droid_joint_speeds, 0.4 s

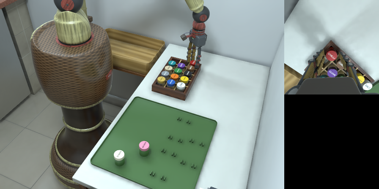R joints -27 36 32 80 0 32 -14, 580 285 811, 0 0 -100, 66 -75 0, 56. Torso joints 261. Camera 763 -1010 1702, -26 70 -66, 94 35 0

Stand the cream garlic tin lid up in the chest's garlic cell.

[0.16, -0.27, 0.05, 0.24, 0.00, -0.01, -0.16, 0.58, 0.000]
